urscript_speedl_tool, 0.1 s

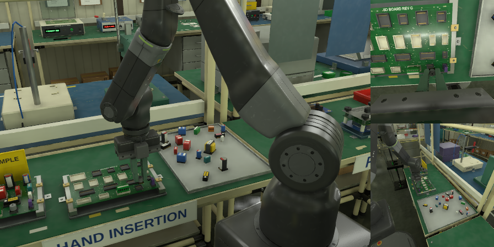R -127 523 805, 1 100 0, 91 -1 42, 13. Camera 588, 0 42 91, 100 1 0

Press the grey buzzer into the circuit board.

speedl(in_tool([0.004, -0.010, 0.013, -0.02, 0.00, 0.04]), a=5)
rq_move(255)
